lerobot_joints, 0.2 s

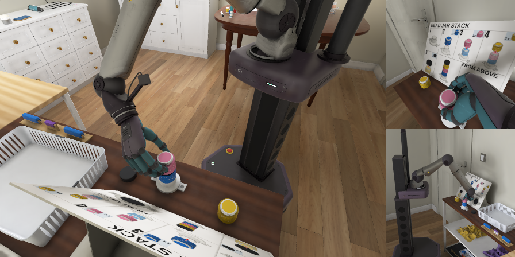R joints 26 59 12 87 -134 -60 96, 512 30 108, -45 43 -78, 69 72 0, 44, tips 15 17 124, 21 76 125, 4 76 126, -12 70 121, -28 72 109. Torso joints 686. Base. Camera 671 338 525, -48 -57 -67, -76 65 -1
{"j1.pos": 26.1, "j2.pos": 58.5, "j3.pos": 12.2, "j4.pos": 87.3, "j5.pos": -133.6, "j6.pos": -60.1, "j7.pos": 95.9, "grip.pos": 45, "thumb_x.pos": 14.8, "thumb_y.pos": 17.5, "thumb_z.pos": 124.2, "index_x.pos": 20.9, "index_y.pos": 76.3, "index_z.pos": 125.2, "middle_x.pos": 3.6, "middle_y.pos": 76.1, "middle_z.pos": 125.6, "ring_x.pos": -12.1, "ring_y.pos": 69.8, "ring_z.pos": 121.4, "little_x.pos": -27.8, "little_y.pos": 71.7, "little_z.pos": 109.3, "t1.pos": 686.5, "forward.pos": 0.0, "left.pos": 0.0, "turn_left.pos": 0.0}

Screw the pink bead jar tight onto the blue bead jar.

{"j1.pos": 26.7, "j2.pos": 58.8, "j3.pos": 12.5, "j4.pos": 88.6, "j5.pos": -132.0, "j6.pos": -57.9, "j7.pos": 94.8, "grip.pos": 30, "thumb_x.pos": 16.1, "thumb_y.pos": 34.6, "thumb_z.pos": 121.1, "index_x.pos": 20.3, "index_y.pos": 66.1, "index_z.pos": 123.2, "middle_x.pos": 3.8, "middle_y.pos": 68.9, "middle_z.pos": 123.5, "ring_x.pos": -12.2, "ring_y.pos": 69.8, "ring_z.pos": 121.4, "little_x.pos": -27.7, "little_y.pos": 71.6, "little_z.pos": 109.3, "t1.pos": 686.5, "forward.pos": -0.1, "left.pos": 0.0, "turn_left.pos": 0.0}
